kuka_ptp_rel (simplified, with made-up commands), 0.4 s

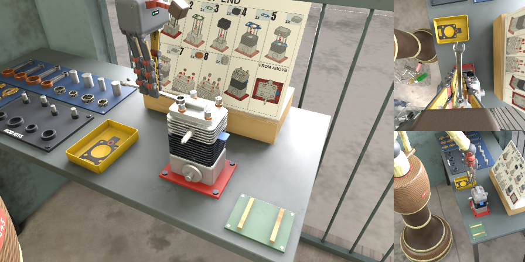R joints -26 14 40 96 0 30 -104, 483 221 234, 0 0 -100, 77 64 -1, 12. Torso joints 408. Camera 403 -329 542, 24 75 -62, 95 -31 -1

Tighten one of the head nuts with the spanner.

PTP_REL {A1 0.01, A2 0.50, A3 0.24, A4 -0.25, A5 0.00, A6 -0.49, A7 -0.01}
GRIP(0.0)
